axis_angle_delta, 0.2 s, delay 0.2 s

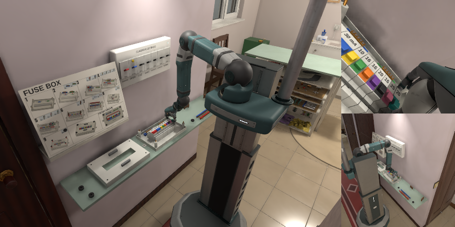R -54 -440 66, -15 3 -99, -1 -100 -3, 25, tips 15 19 124, 15 72 125, 6 44 63. Base. Camera 868 346 936, -63 -54 -56, -66 75 3

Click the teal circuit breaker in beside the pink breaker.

position: 0.0 0.1 0.2; rotation: 0.98 -0.14 -0.13 0.2; gripper: 0.9; thumb: 0.2 2.4 -0.5; index: 0.3 -2.3 -0.6; middle: 0.0 0.0 0.0
base: 0.0 0.0 0.0
